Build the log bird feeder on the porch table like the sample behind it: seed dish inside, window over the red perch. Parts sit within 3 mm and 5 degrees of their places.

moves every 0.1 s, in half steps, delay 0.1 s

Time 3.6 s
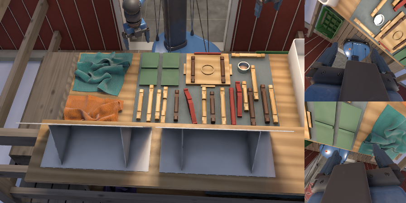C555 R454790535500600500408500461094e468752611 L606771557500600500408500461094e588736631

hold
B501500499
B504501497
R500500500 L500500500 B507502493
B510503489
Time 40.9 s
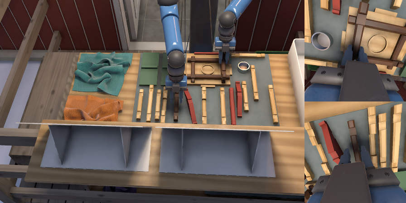C555 R498825474498597474400500508032e492751567 L559824530499597474400501508019e604759611

R500514503 L502506499498500501500
R498524501 L502510499
R500532500 L500512500
R500532500 L500512500
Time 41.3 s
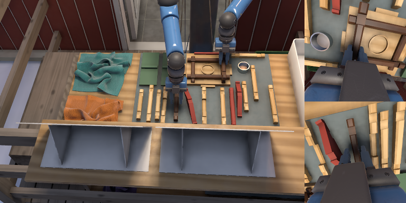C555 R497830475498597474400500508032e492750566 L559826529498596473400500508019e604759611

R501530502 L500512500
R500522503 L500508500
R498512501500500500468 L500504500500500500510
R500504500 L500502500
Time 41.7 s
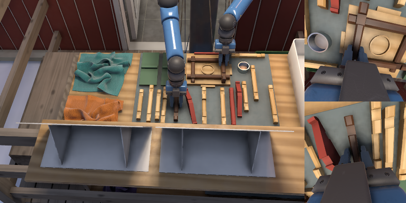C555 R497835475498597474400500508032e493749564 L559828529498596473400500508019e604759611

hold
hold
hold
hold
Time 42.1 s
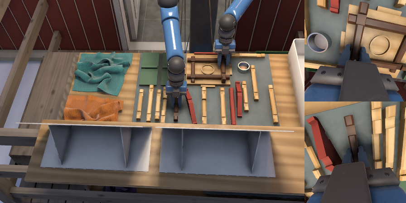C555 R498835475498597474400500508019e493749564 L559828529498596473400500508029e604759611

hold
R500492503 L501492502
R501480504 L501482502500498500500
R505466516 L501470502500492500500
R510456533 L502460503501486502500
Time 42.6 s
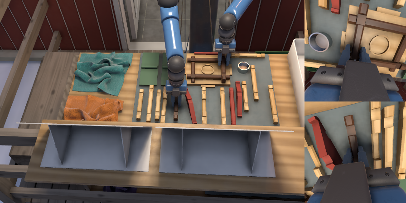C555 R498832476498597474400500508019e493751568 L559825529498596473400500506029e604759611

R516452558 L504454509504474502500
R523450580 L508452511504464502536
R528454597 L514460509505456504500
R533460603 L522474506507448502500
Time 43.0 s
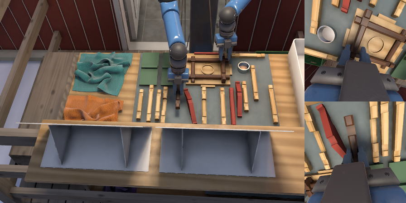C555 R502822490498597474400500508019e492758587 L561815531502597476401498484029e604759611

R541474604 L536492501507446502500
R547488602 L549510495507446502500
R553506596 L563526490507446502500
R555518589 L569534485505448504500
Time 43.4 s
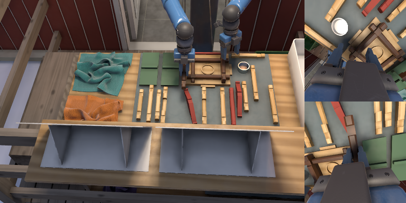C555 R511817513498597474400500508019e490760607 L570815531509598484417498445065e602759611

R549524571500498500500 L565534486505454504500
R536526551 L554530489504462502500
R519522528 L538520491503472500500
R507516512 L522512493502484499500
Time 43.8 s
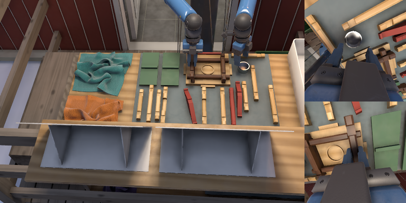C555 R520822527497596474400499507019e486760614 L583822528510599491439499421065e600760610

R502508503 L510506497502492499500
hold
R500500500
hold
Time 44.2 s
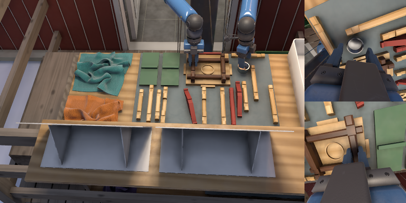C555 R521823527498597474400500507019e486760614 L585824528511599492444500417065e599760609

L500500500
R500502500 L499506498
R500506500 L499514498
R500510500 L500524500499502498500
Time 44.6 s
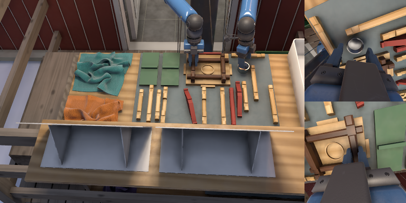C555 R521824527498597474400500507019e486760614 L585825527511599492444500417065e599760609

R500512500502502499500 L500532500
R501512502 L500532500
R501512502 L500528500
R500510500 L500522500
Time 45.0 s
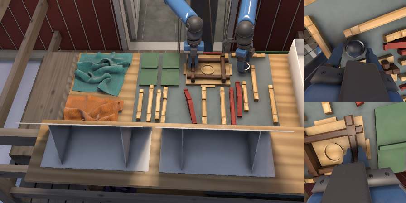C555 R521827528498597475400500508019e486760613 L585831527512599492443500418065e599760608

R500506500500500500510 L500514500500500500460
L500504500500500500460
L500500500500500500460
hold
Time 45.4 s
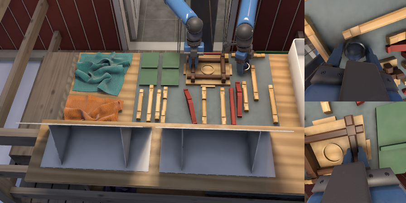C555 R521828528498597474400500508026e486760613 L585834527512599492443500418060e599760608

L500500500500500500460
L500500500500500500490
R500498500 L500500500500500500490
R500490500 L500500500500500500490
R500482500
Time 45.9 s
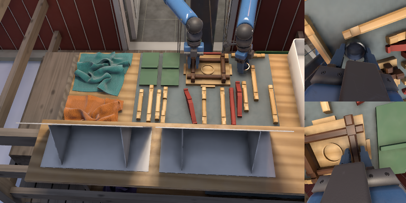C555 R521828528498597475400500508029e486760613 L585834527512599492443500418054e599760608

R498472497500502500500
R494462495500506500500 L500498500
R487462490502516499500 L500490500
R478470484504526495494 L497480500500502500500
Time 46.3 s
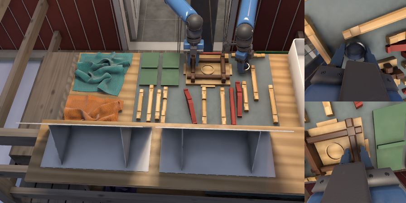C555 R520821527497597475401500512029e487760613 L585834527512599492443500418054e599760608

R469484476505538494500 L489466498500510500500
R463498471505548494500 L478450494500518500500
R459504469505552494500 L460440490500530500500
R456506468508554494500 L444436485500544500500
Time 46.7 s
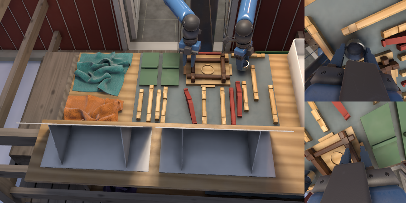C555 R513818521495598480410504542025e489760607 L581825527511599490435500424054e599760608

R457506467507554492500 L431442485500552500500
R457506467505554494500 L423454488501556502500
R457506467505554494500 L415476494503558500500
R457506467507554492500 L408500502502558499500
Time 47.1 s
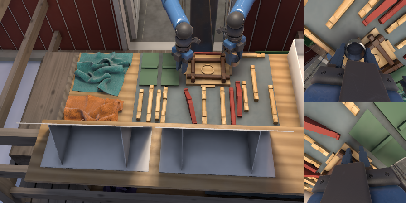C555 R503820514494599487435506576023e491760598 L565813524506599487410500457054e598760601

R459506469507554492500 L408520507500556500500
R459506469505554494500 L408534512500552503500
R457506467505552494500 L426540511500542503500
R460506467505552494500 L446536508501530502500
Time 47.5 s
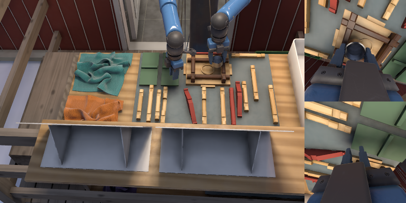C555 R494821506496600495473504596023e490758588 L545818525501599486400500497054e594760596

R465504471505546494500 L471526505501516502500
R472504476505538496500 L488516501498508501500
R481502485503526498500 L498508501
R488500491502516499500
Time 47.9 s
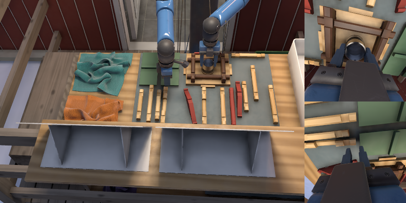C555 R486823500499600500505500600023e488756580 L539824526499599486400500509054e592760595

R495498496502508499500 L501500502
hold
R500500500
hold
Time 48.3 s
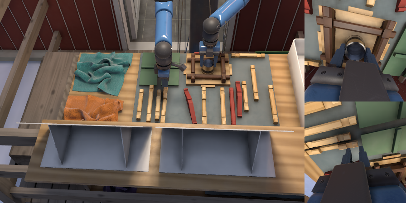C555 R485823500500600501511499599023e488755579 L540824526499599485400500508054e593760595

hold
L500502500
L500504500
L500508500
L500512500
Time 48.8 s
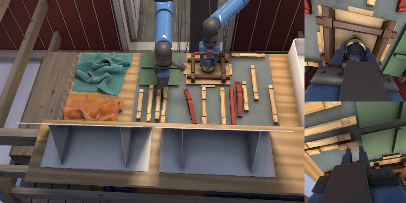C555 R485823499500600501510499599023e488755579 L540825526499599485400500508054e592760595

L500514500
L502514499
L502512499
L500510500
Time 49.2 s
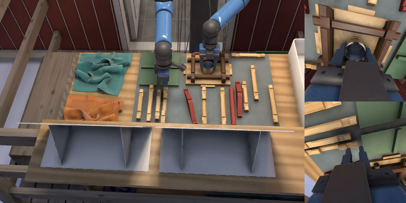C555 R485823499500600501510499599023e488755579 L540828526499599486400500508054e592760594

L500506500
L500502500
hold
hold
R500506500
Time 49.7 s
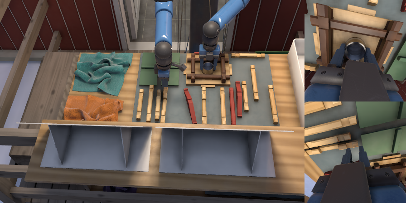C555 R485823499500600501510499599023e488755579 L540829526499599485400500508054e592760594

R498514501498500501500
R498524501
R500532503
R500532500
